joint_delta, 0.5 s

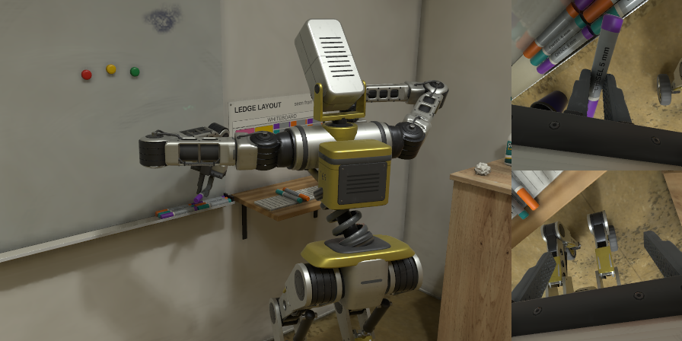R joints 119 47 -93 133 -63 90 -94, 280 -140 184, 0 0 -100, 0 -100 0, 110. L joints 109 85 -109 135 76 -95 23, 323 360 80, 13 24 -96, -43 -86 -28, 17. Torso joints 244. Base. Camera -1252 564 608, 93 -23 -28, -24 -97 -1

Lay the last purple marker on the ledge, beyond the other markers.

R500500499501499500501500 L517741478466367611043494 B500500500
